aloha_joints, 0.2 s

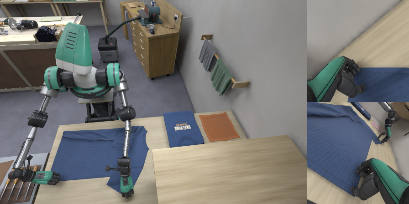R joints 64 22 -32 33 76 -87 -95, 599 -250 16, 1 0 -100, 1 100 0, 39, tips 15 20 124, 21 73 125, 4 73 125, -12 74 122, -28 76 109. L joints 60 13 -28 41 24 -52 9, 722 229 16, 1 0 -100, -100 0 -1, 38, tips 14 -20 124, 21 -73 125, 4 -73 125, -13 -74 122, -28 -76 109. Torso joints 252. Base. Camera 929 358 1126, -63 10 -77, 13 99 2
[1.049, 0.220, -0.482, 0.707, 0.412, -0.903, 0.160, 0.40, 0.014, -0.020, 0.124, 0.021, -0.073, 0.125, 0.004, -0.073, 0.125, -0.013, -0.074, 0.122, -0.028, -0.076, 0.109, 1.120, 0.391, -0.564, 0.569, 1.322, -1.516, -1.666, 0.40, 0.015, 0.020, 0.124, 0.021, 0.073, 0.125, 0.004, 0.073, 0.125, -0.012, 0.074, 0.122, -0.028, 0.076, 0.109, 0.252, 0.000, 0.000, 0.000]

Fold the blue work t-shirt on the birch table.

[1.053, 0.215, -0.483, 0.689, 0.412, -0.892, 0.156, 0.37, 0.015, -0.022, 0.124, 0.021, -0.073, 0.125, 0.004, -0.071, 0.125, -0.013, -0.071, 0.122, -0.027, -0.074, 0.109, 1.128, 0.383, -0.567, 0.542, 1.318, -1.510, -1.679, 0.39, 0.015, 0.020, 0.124, 0.021, 0.072, 0.125, 0.004, 0.071, 0.125, -0.013, 0.071, 0.122, -0.028, 0.074, 0.109, 0.252, 0.000, 0.000, 0.000]
